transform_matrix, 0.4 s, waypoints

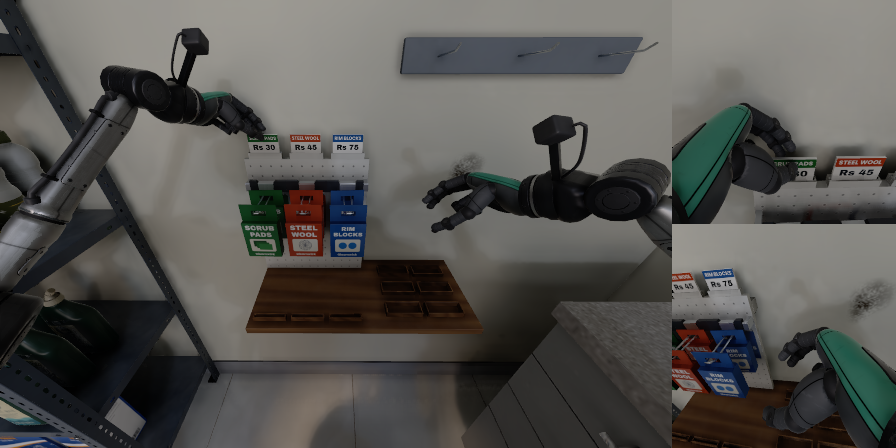R 547 -183 303, 20 69 -70, 98 -15 14, 60, tips 15 10 124, 23 85 125, 7 84 125, -10 40 66, -21 39 59. L 722 176 412, 41 -61 -68, -91 -26 -31, 12, tips 15 -34 124, 24 -60 125, 6 -60 125, -10 -41 64, -21 -40 57. Base. Head 0 22. Camera 175 0 516, 84 0 -54, 0 -100 0
right matrix: 0.007 0.980 0.200 0.547 0.709 -0.146 0.690 -0.183 0.706 0.137 -0.695 0.303; gripper: 0.060; thumb: 0.015 0.010 0.124; index: 0.023 0.085 0.125; middle: 0.007 0.084 0.125; ring: -0.010 0.040 0.066; little: -0.021 0.039 0.059
left matrix: -0.013 -0.913 0.408 0.722 -0.750 -0.260 -0.608 0.176 0.661 -0.314 -0.682 0.412; gripper: 0.012; thumb: 0.015 -0.034 0.124; index: 0.024 -0.060 0.125; middle: 0.006 -0.060 0.125; ring: -0.010 -0.041 0.064; little: -0.021 -0.040 0.057
base: 0.000 0.000 0.000
head: 0.001 0.386

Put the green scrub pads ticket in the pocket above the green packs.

right middle: 0.006 0.085 0.125
left matrix: -0.013 -0.913 0.408 0.690 -0.751 -0.260 -0.607 0.186 0.661 -0.314 -0.682 0.429; gripper: 0.011; ring: -0.010 -0.040 0.065; little: -0.021 -0.040 0.059
